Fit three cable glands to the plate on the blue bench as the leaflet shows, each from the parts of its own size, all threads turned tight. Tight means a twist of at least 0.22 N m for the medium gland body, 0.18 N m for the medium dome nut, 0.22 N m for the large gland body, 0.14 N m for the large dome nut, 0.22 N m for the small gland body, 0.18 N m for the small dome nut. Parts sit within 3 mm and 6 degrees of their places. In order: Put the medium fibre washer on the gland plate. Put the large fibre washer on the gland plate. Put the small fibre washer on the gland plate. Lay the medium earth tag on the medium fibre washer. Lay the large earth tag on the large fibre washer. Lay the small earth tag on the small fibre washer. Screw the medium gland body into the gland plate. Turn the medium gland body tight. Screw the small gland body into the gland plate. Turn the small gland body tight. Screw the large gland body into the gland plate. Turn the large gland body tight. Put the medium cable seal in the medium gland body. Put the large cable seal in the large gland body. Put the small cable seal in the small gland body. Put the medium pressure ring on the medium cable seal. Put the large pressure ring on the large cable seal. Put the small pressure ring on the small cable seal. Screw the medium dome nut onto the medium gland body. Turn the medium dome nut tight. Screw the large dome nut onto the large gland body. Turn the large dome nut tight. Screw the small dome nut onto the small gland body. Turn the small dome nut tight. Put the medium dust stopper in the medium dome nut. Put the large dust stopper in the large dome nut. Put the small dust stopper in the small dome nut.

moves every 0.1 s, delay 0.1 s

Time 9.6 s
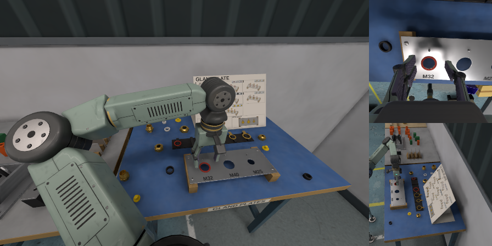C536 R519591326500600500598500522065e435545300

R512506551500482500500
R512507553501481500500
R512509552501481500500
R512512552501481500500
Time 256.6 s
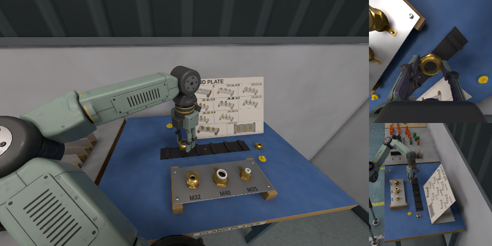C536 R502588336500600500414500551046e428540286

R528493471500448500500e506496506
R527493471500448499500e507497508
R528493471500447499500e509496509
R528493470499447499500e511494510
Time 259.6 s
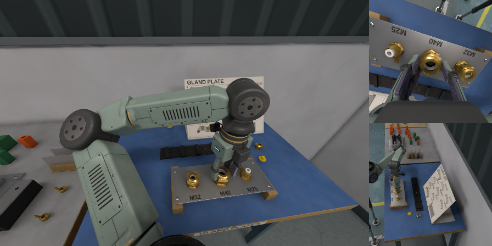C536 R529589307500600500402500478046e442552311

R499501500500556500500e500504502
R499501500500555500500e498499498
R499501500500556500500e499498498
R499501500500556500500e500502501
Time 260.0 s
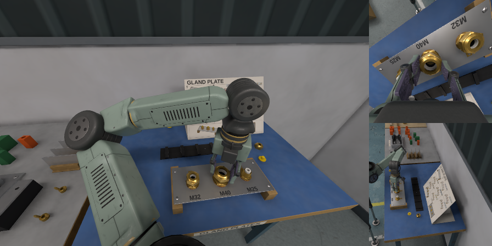C536 R529588307500600500417500555046e442552311

R499501500500556500500e500502501
R499501500500556500500e499501500
R499501500500555500500e499499499
R499501501500555500500e499501500
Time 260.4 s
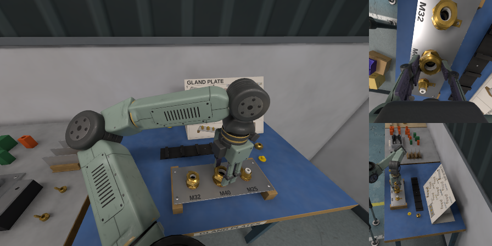C536 R529589307500600500482500598046e442552311

R499501501500555500500e499498498
R499501501500555500500e499501500
R499500501500556500500e499499499
R499500501500555500500e499499499
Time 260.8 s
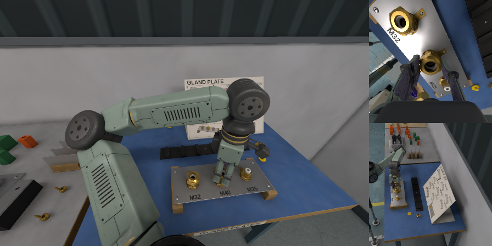C536 R529589307500600499557501582046e442552311

R499500501501556500500e499499499
R499500501501556500500e500501500
R499500501500556500500e499498498
R499500501500556500500e499501500
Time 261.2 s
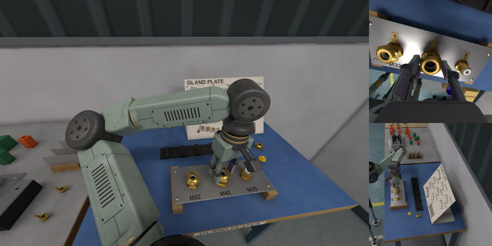C536 R529589307500600500599500516046e442552311

R499500501501555500500e500503502
R499500501501556500500e500502501
R500500501500555500500e498496497
R500500501500556500500e498497497
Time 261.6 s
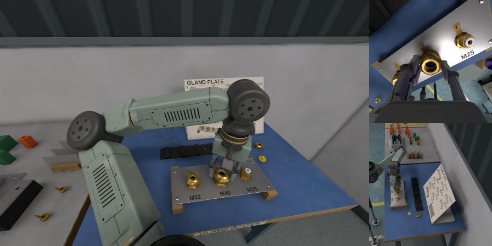C536 R529589307500600500580500440046e442552311

R500500501500551500500e500505503
R500500501500534500500
hold
R500500501500502500500
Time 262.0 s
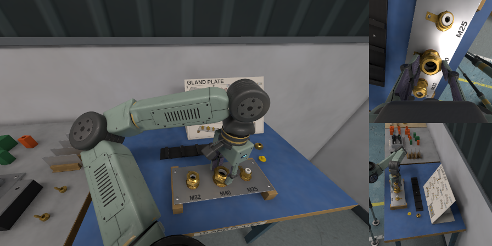C536 R529589307500600500542500409046e443554313

hold
hold
R500500501500494500512
R500500501500487500500
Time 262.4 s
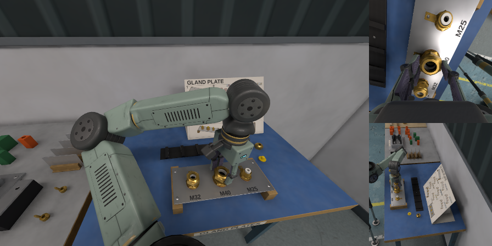C536 R529589307500600500544500410046e443554312

R500500501500477500500e494484488
R500500500500468500500
R500500499500457500500
R500500500500449500500e495480483
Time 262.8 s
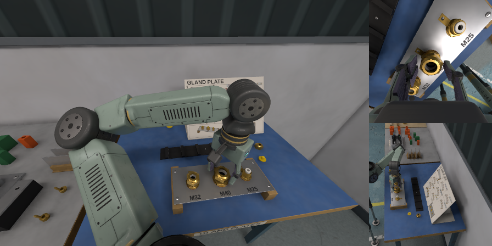C536 R529589307499600500577500437058e441546306

R500500500500443500500e497487489
R500500500500444500500e499499499
R500500500500444500500e499499499
R500500500500444500500e499501500
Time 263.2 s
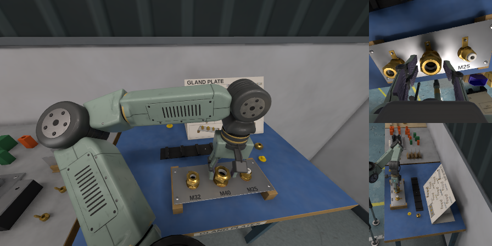C536 R529589307499600500599501512058e440543304

R500499500500442500500e499499499
R500500500501443500500e499500500
R500500500500443500500e500502501
R500500500500443500500e499501500
